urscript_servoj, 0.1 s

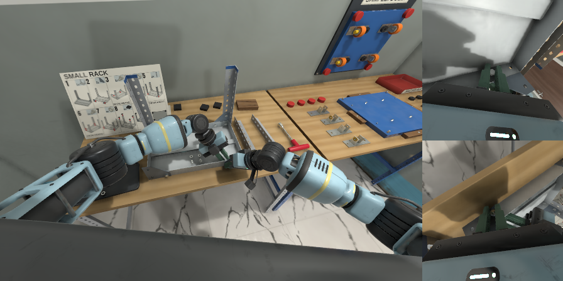R joints 62 32 -68 99 55 -53 48, 493 -40 22, 29 54 -79, -25 84 49, 12. L joints 79 13 -78 60 98 -65 -133, 523 -26 23, -17 -58 -80, 24 -81 54, 12. Torso joints 477. Base. Head 5 49. Camera 142 7 576, 66 5 -75, 8 -100 0
servoj([1.0808, 0.5590, -1.1786, 1.7290, 0.9651, -0.9284, 0.8426]) # right
rq_move(227) # right
servoj([1.3723, 0.2191, -1.3532, 1.0533, 1.7110, -1.1343, -2.3162]) # left
rq_move(228) # left
set_torso([0.477])
set_base([0.000, 0.000, 0.0000])
set_head([0.0808, 0.8502])

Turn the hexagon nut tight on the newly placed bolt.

servoj([1.1747, 0.4716, -1.2947, 1.7597, 0.7251, -1.1829, 0.9774]) # right
rq_move(192) # right
servoj([1.3712, 0.2165, -1.3519, 1.0552, 1.7165, -1.1385, -2.3208]) # left
rq_move(249) # left
set_base([0.000, 0.000, -0.0001])
set_head([0.0818, 0.8502])
